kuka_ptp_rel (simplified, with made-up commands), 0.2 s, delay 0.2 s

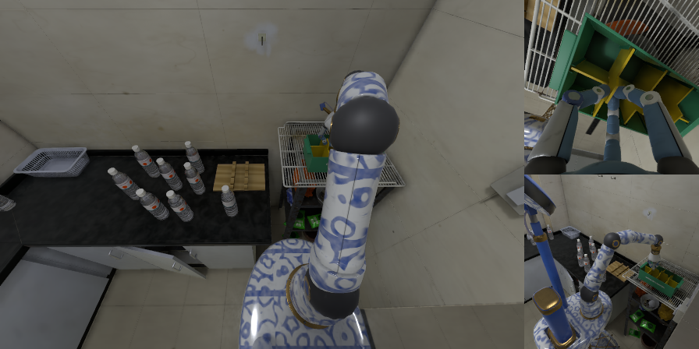R joints -3 27 -24 83 14 65 67, 574 -127 361, 13 -1 -99, -1 -100 1, 5, tips 0 -11 147, 8 7 145, -6 7 147. Torso joints 582. Base. Head 0 52. Camera 16 151 849, 62 0 -78, 0 -100 0

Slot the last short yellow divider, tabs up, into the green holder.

PTP_REL {A1 -0.35, A2 -1.58, A3 0.60, A4 -0.68, A5 -0.94, A6 1.66, A7 -2.27}
GRIP(42.1)
SET_thumb({thumb_x 0.0, thumb_y -11.1, thumb_z 0.9})
SET_index({index_x 11.5, index_y 5.6, index_z 1.3})
SET_middle({middle_x -11.5, middle_y 4.9, middle_z 0.3})
